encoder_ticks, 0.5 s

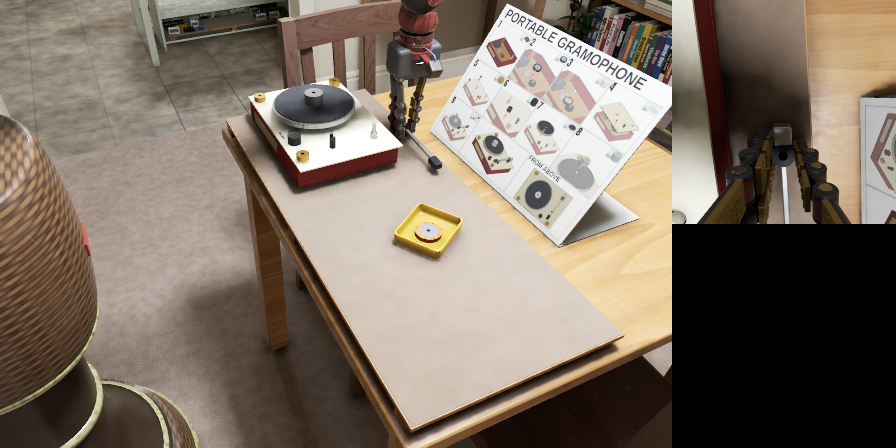R joints -5 68 8 46 4 57 -85, 843 85 68, 0 5 -100, 100 -3 0, 19. Torso joints 254. Base. Camera 294 -766 658, 32 69 -65, 91 -42 0
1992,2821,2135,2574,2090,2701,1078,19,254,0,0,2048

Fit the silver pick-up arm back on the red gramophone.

1997,2754,2144,2624,2083,2714,1295,0,254,0,0,2048
